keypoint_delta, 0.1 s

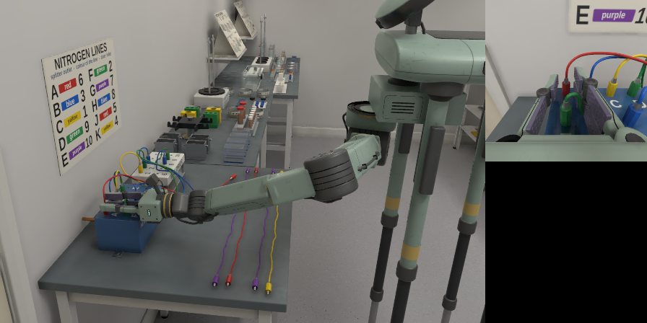R -342 553 1032, -99 5 13, 13 0 99, 26. Base. Camera 1443, 0 38 92, 100 -1 0

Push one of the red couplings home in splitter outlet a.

R503498500501499499501499499 B500500500
